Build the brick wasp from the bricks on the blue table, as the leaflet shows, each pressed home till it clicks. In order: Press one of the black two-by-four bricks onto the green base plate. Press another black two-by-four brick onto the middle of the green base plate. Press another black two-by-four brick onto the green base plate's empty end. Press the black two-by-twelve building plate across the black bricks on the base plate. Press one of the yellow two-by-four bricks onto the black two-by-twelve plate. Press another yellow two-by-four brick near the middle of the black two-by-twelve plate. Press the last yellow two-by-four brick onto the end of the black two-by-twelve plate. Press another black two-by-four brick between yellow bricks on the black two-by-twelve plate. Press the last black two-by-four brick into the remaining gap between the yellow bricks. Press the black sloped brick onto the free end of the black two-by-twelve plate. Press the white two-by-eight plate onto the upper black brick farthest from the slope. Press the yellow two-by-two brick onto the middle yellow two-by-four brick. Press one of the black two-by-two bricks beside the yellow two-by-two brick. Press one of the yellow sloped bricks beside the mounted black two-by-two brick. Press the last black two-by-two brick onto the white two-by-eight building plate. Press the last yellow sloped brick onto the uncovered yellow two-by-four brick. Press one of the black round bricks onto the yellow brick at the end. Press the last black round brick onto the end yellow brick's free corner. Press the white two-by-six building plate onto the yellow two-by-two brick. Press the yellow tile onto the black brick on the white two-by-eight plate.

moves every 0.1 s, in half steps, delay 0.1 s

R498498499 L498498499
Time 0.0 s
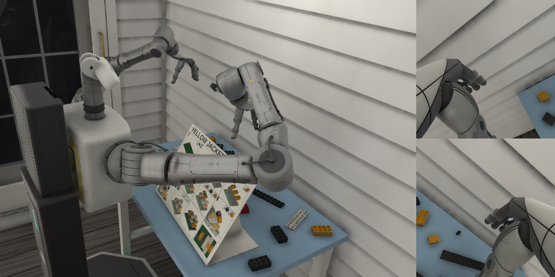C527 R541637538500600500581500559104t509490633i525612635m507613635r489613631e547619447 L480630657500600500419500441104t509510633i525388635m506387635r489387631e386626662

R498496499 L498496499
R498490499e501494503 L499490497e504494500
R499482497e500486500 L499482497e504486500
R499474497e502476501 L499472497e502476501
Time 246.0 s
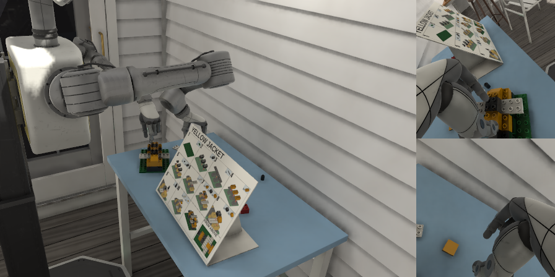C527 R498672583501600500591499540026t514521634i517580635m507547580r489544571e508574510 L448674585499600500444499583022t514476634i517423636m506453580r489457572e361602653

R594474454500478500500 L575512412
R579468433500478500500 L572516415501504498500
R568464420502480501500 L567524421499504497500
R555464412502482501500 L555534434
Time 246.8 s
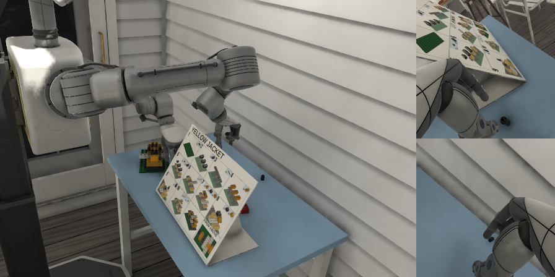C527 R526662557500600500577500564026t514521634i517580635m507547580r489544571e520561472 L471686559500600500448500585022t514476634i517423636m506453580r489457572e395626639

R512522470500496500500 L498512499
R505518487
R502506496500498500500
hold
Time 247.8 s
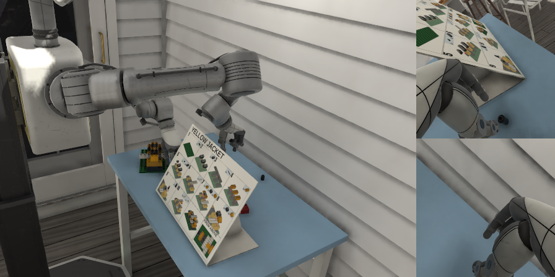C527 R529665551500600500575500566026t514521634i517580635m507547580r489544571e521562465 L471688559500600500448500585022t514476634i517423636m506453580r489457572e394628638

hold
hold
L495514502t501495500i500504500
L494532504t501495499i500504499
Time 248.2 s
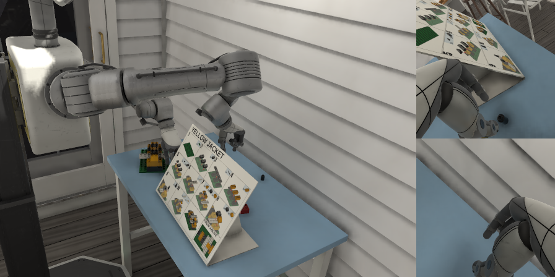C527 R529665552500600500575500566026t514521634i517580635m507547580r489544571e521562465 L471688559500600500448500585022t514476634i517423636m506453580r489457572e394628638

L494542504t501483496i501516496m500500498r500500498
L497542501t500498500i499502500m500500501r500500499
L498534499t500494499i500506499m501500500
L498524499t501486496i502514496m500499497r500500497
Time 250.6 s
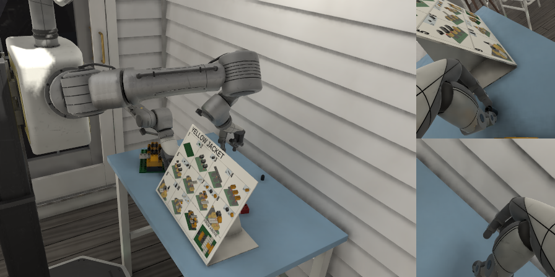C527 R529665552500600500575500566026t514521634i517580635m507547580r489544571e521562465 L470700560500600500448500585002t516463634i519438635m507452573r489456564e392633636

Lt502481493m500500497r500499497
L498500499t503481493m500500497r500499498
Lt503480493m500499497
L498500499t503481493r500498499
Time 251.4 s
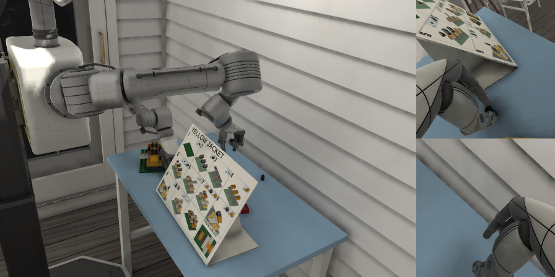C527 R529665552500600500575500566026t514521634i517580635m507547580r489544571e521562465 L470697560500600500448500585002t516463634i519437635m507451568r489453560e392633636

L470436516500516500500
L453432526500524500500
L437434532499530502500
L431440537499530502500
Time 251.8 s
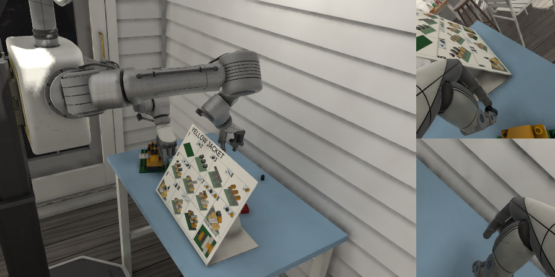C527 R529665552500600500575500566026t514521634i517580635m507547580r489544571e521562465 L463685564501600500459500591002t516463634i519437635m507451568r489453560e390622643

L431448537499528502500
L439458533501524503500
L447470528501520503500
L465494518499512502500
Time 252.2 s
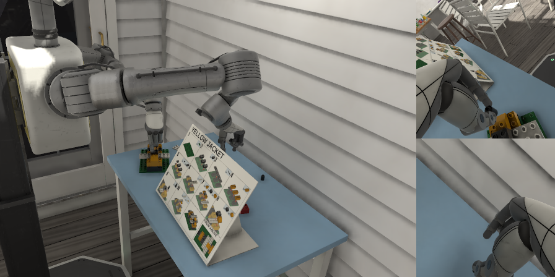C527 R529665552500600500575500566026t514521634i517580635m507547580r489544571e521562465 L451675571501600500476500597002t516463634i519437635m507451568r489453560e382607650

L479514509499506502500
L490516503
L496508500
hold
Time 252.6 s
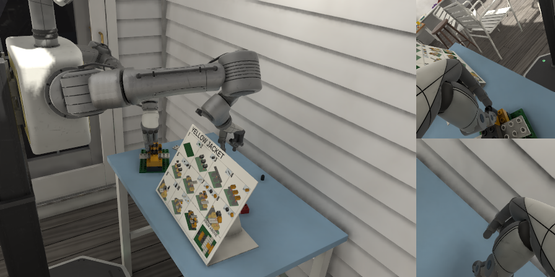C527 R529665552500600500575500566026t514521634i517580635m507547580r489544571e521562465 L447677573500600500480500598002t516463634i519437635m507451568r489453560e379605652

hold
hold
L497504497
L496514498498498499500
L496534498
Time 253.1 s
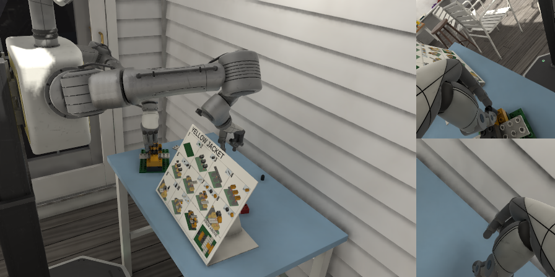C527 R529665552500600500575500566026t514521634i517580635m507547580r489544571e521562465 L446678573500600500480500598002t516463634i519437635m507451568r489453560e379606651

L498546499t505480493
L499536497
L500516500
L500504500
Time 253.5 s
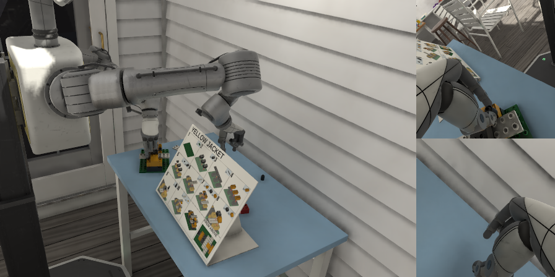C527 R529665552500600500575500566026t514521634i517580635m507547580r489544571e521562465 L446685573500600499480501598002t516463634i519437635m507451568r489453560e378610650

L501500503t505480493
L503498503t505480493
L504498506t505480493
Lt506480493
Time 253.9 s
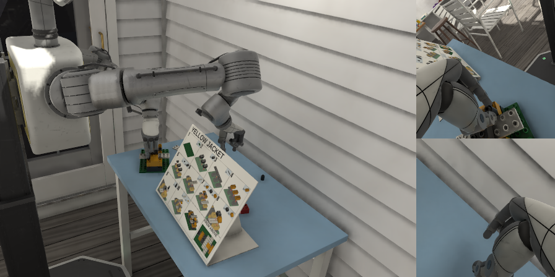C527 R529665552500600500575500566026t514521634i517580635m507547580r489544571e521562465 L447686574500600499480501598002t516463634i519437635m507451568r489453560e378610650

L500500500t506481493
L497500497t506481493
L497502497t506480493
Lt506480493
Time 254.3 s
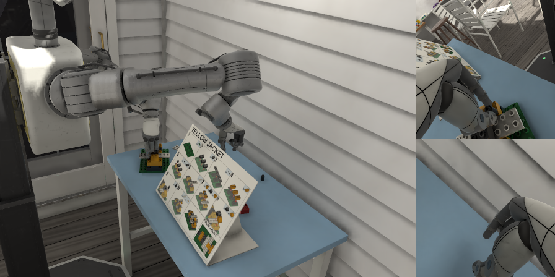C527 R529665552500600500575500566026t514521634i517580635m507547580r489544571e521562465 L447686574500600499480501598002t516463634i519437635m507451568r489453560e378610650

L500502500t506481493
L500506500t506481493
L499510497t506481493
Lt506481494
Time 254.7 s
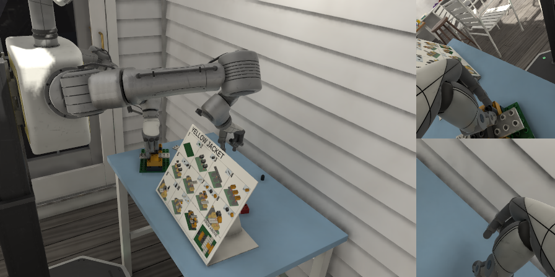C527 R529665552500600500575500566026t514521634i517580635m507547580r489544571e521562465 L447686574500600499480501598002t516463634i519438635m507451568r489453560e378610650

Lt506480493i501518493
L500504500t506480493
L501498498t506480493
L500498494t506480493
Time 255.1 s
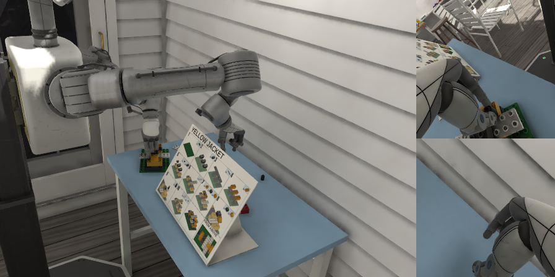C527 R529665552500600500575500566026t514521634i517580635m507547580r489544571e521562465 L447686574500600499480501598002t516463634i517437635m507451568r489453560e378611650

L499500491t506480493
L499498491t506480493
L498498495t506480493
Lt506480493
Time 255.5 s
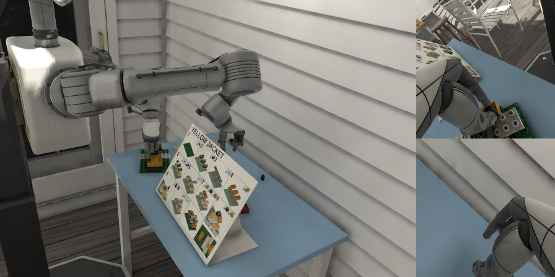C527 R529665552500600500575500566026t514521634i517580635m507547580r489544571e521562465 L448686573500600499480501598002t516463634i517437635m507451568r489453560e379611650

Lt506480493
Lt505485495i502514495
Lt502495499i501505499
Lt500501500i500499500
hold
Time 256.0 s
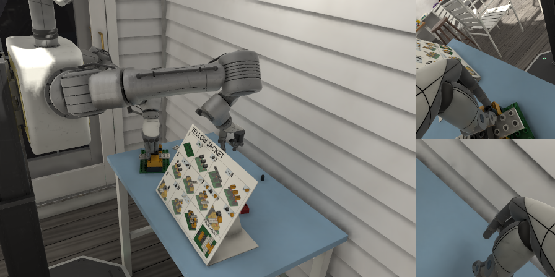C527 R529665552500600500575500566026t514521634i517580635m507547580r489544571e521562465 L447686573500600499480501598003t516463634i517437636m507451568r489453560e379611650

Lt500501500
Li500500499
Lt500503500i500497500
Lt499504500i499496500
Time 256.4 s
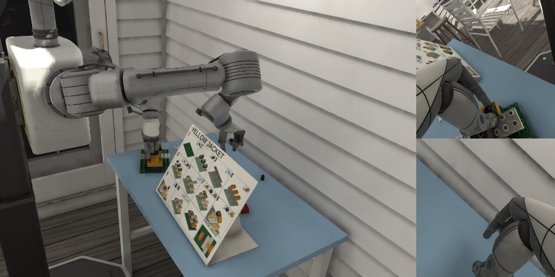C527 R529665552500600500575500566026t514521634i517580635m507547580r489544571e521562465 L447686573500600499480501598006t516465634i517435635m507451568r489453560e379611650

hold
Lt500501500m500501505r500502505
Li500499500m500501504r500503507
Lm500501508r500503507
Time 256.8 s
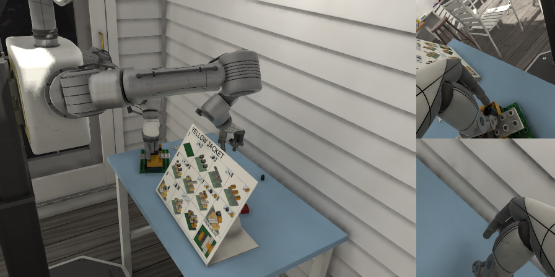C527 R529665552500600500575500566026t514521634i517580635m507547580r489544571e521562465 L447686573500600499480501598011t515469634i516431636m507452569r489454561e379611650

L499494497m500500505r500501506
L499480497
L498466499m500500502
L498472499m500500502r500500501
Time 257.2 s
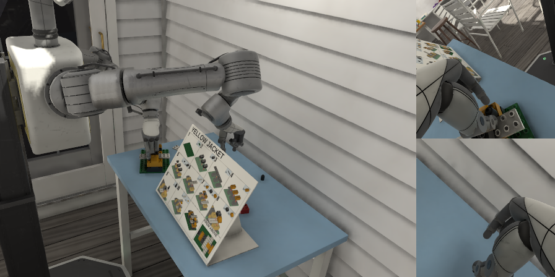C527 R529665552500600500575500566026t514521634i517580635m507547580r489544571e521562465 L447685573500600499480501598011t515468634i516430636m507453576r489456570e379610650

Lm500500502e507486505
Lm500500502r500500501
Lm500500502
Lt500499500i500502500m500500502
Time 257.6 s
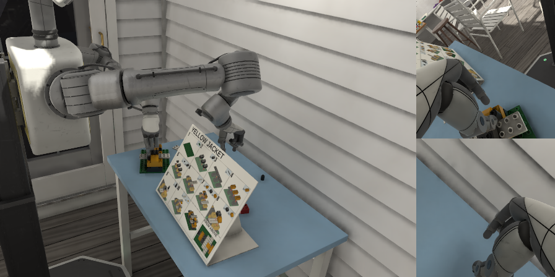C527 R529665552500600500575500566026t514521634i517580635m507547580r489544571e521563465 L447681573500600499480501598010t515468634i516430636m507453578r489456571e379608651

Lt500496500i500505500
L500500500i501505500
Lt501496500i501506500
L500500500502500501500t501497500i501506500
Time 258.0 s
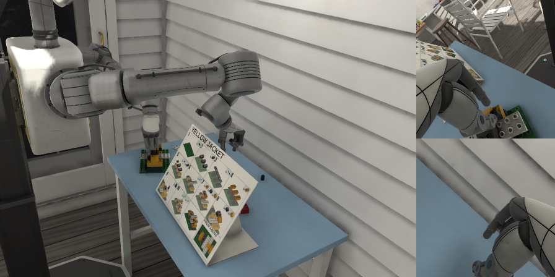C527 R529665552500600500575500566026t514521634i517580635m507547580r489544571e521562465 L447681573500600499480501598006t516465634i517434636m507453580r489456571e379608651

L500498500t500497500i500505500
L500500500t500497501i500506500
L501504498t500497501i500506500
L499508497t501496500
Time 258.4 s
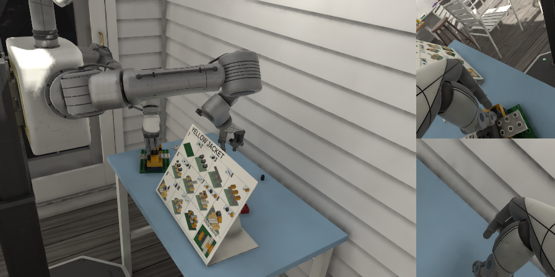C527 R529665552500600500575500566026t514521634i517580635m507547580r489544571e521562465 L448682574500600500480500598000t516462634i517441636m507453580r489456571e380607651

L499510497t501494499
L498510499
L498510499t501494499i501504499m500500499r500500498
L496512498m500500497r500500497
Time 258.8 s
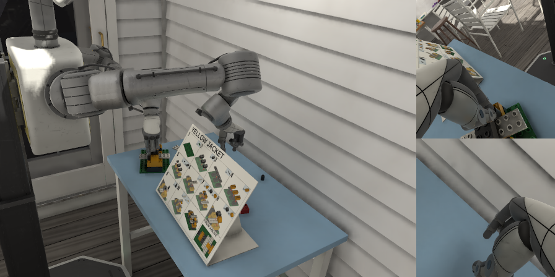C527 R529665552500600500575500566026t514521634i517580635m507547580r489544571e521562465 L448683573500600500480500598000t517459635i518446635m507453580r489456571e380609651

Li501503499r500500497
Lt501491497i501509497
L498504499t501490497
L498502499t501490497
Lt501490497
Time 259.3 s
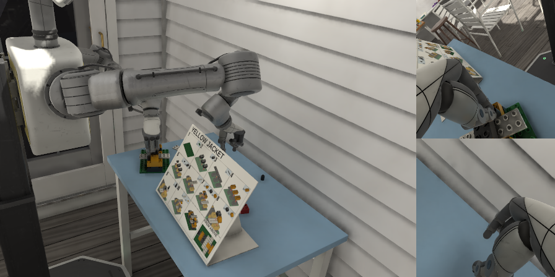C527 R529665552500600500575500566026t514521634i517580635m507547580r489544571e521563465 L448684573500600500480500598000t517459635i518447635m507453577r489456568e380609650

L496500500t501490497
Lt501490497
Lt501495499i500499500
R501500498t500501500 L498500499
R516508504500502500500t500502500i500498500 L498492499t500501500i499494502m500500501r500500501
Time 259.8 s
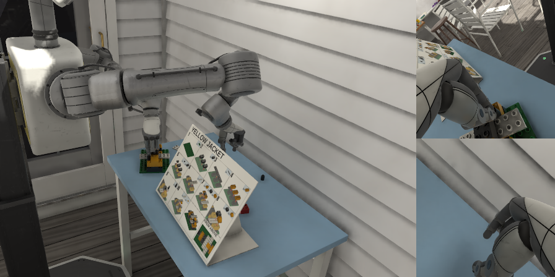C527 R529665552500600500575500566026t514521634i517580635m507547580r489544571e521563465 L448684573500600500480500598000t517459635i518447635m507453577r489456568e380609651

R535516510500504500500t501513498i501488498m500500498r500500498 L499482497t498511500i498480503m500500502r500500502
R553526518500506500500t500502500i499498500m500500501r500500501 L499478497t497519499i498475501m499500503r500500503
R569536522500508500500t500507499i500494499m499500500r500500499 L499480497i498477500
R583542525501510498500t499495501i499505501m500500501r500500501 L497480501i499485498
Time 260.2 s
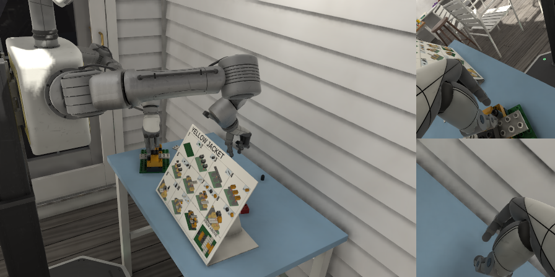C527 R537669555499600500577501564017t515528633i517574635m507547579r489543571e521565468 L448681573500600500480500598015t515472635i517428638m507453579r489456571e380608651

R590544528501512498500 L495478507i500495498
R590544528501512498500m500500501 L485470531501496498500
R586544529501512498500 L472464558500490500500t500501500
R574538524503510499500 L461468584500486500500
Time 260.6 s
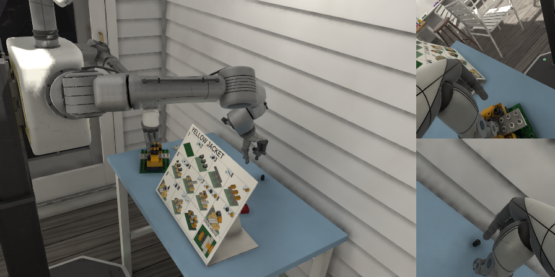C527 R556679561499600499582501557022t514524634i516577635m507547580r489544571e521575476 L446676578501600500478500598026t514478634i517420635m506453580r489456571e377604652

R561534521503508499500 L457476595500484500500
R540532512 L455484600500482500500
R523530507502502496500 L454486602502480501500
R510520502 L454488602501480503500
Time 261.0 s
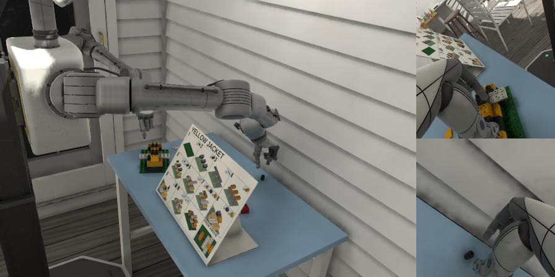C527 R567686565499600499584501553022t514524634i516577635m507547580r489544571e520587483 L437671598501600500466500594026t514479634i517420635m506453580r489456571e359591655

L456488603499478502500
R499502497 L456488601500478500500
L454488602502478501500e447450487
L454486602502480501500
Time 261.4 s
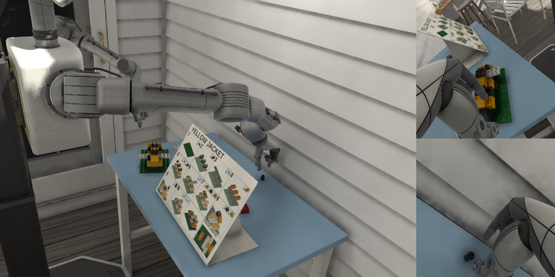C527 R568689565500600500585500553022t514524634i516577635m507547580r489544571e519589484 L428669619501600500452501588026t514479634i517420635m506453580r489456571e343580653

L456486601501480503500
R499498497 L458488597501482503500
L459488594500482500500
L462488582500486500500
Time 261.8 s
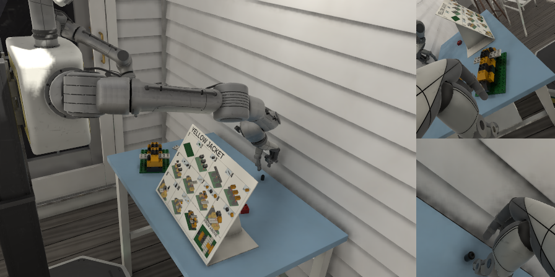C527 R568689565500600500585500553022t514524634i516577635m507547580r489544571e519589484 L419667640500600500440500580026t514479634i517420635m506453580r489456571e334572650

L467490571502490501500
L474492554502492501500
L481494542502494501500
L489494521
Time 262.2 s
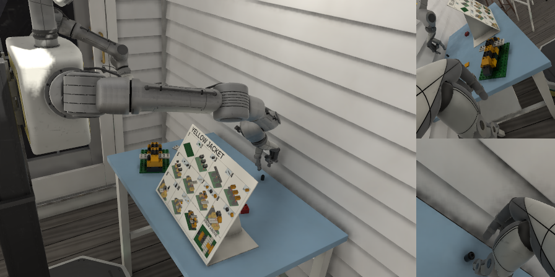C527 R568688565500600500585500553022t514524634i516577635m507547580r489544571e519589484 L413665654501600500434501575026t514479634i517420635m506453580r489456571e330569648

L495496507
hold
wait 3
R497498497
L500498496
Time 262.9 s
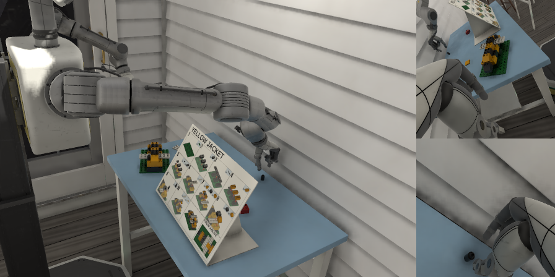C527 R568688565500600500585500553022t514524634i516577635m507547580r489544571e519589484 L412665656500600500434500575026t514479634i517420635m506453580r489456571e330568648

R498496495
hold
hold
hold
R499516497t500503500i500497500
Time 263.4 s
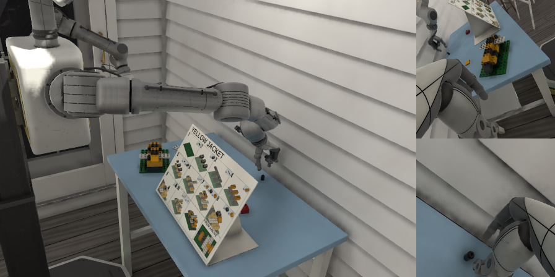C527 R568688565500600500585500553022t514524634i516577635m507547580r489544571e519589484 L412665656500600500434500575026t514479634i517420635m506453580r489456571e330568648

R500534496t501504500i500496500
R500544496t501504500i500496500
R500542496
R497534497t501514497i502486497m500500498r500500498
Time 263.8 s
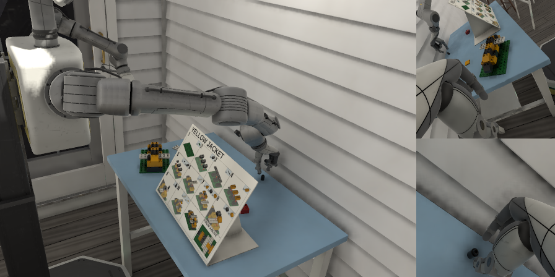C527 R568694564500600500585500553017t515527634i516574635m507547580r489544571e518594485 L412665656500600500434500575026t514479634i517420635m506453580r489456571e330568648

R497524497t500501500i500498500m500501500r500500501
R499510497t500506499i500493499m500500499r500500499
Rt499494502i499506502m500500501r500500501
Ri499504501
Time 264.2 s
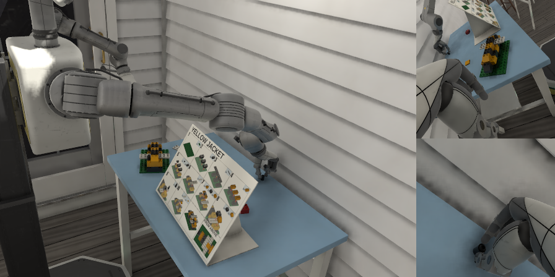C527 R568700564500600500585500553009t516533633i517568635m507547580r489543571e517598486 L412665656500600500434500575026t514479634i517420635m506453580r489456571e330568648

hold
Rt500502500i499498500
Rt501506500i500494500
Rt501506500
